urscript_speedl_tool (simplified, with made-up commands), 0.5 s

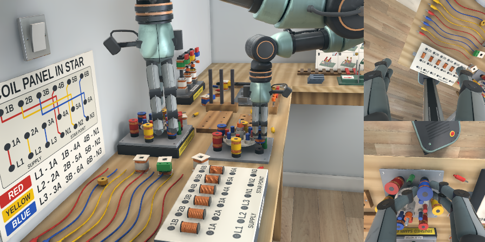R 198 414 1080, -1 100 -2, -20 -2 -98, 20, tips 0 -20 145, 12 18 147, -12 17 147. L -46 207 663, 0 100 0, -13 0 99, 126, tips 0 75 145, 12 -74 147, -12 -74 147. Base. Camera 1288, -2 32 95, 100 5 0

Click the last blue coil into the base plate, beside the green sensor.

right: speedl(in_tool([-0.003, 0.000, 0.040, 0.00, 0.02, 0.00]), a=5)
right: rq_move(249)
right: set_thumb([0.000, 0.058, -0.045])
right: set_index([0.000, -0.050, -0.032])
right: set_middle([0.000, -0.049, -0.031])
left: speedl(in_tool([0.000, 0.000, 0.000, 0.00, 0.00, 0.00]), a=5)
left: rq_move(0)
left: set_thumb([0.000, 0.000, 0.000])
left: set_index([0.000, 0.000, 0.000])
left: set_middle([0.000, 0.000, 0.000])
set_base([0.000, 0.000, 0.000])
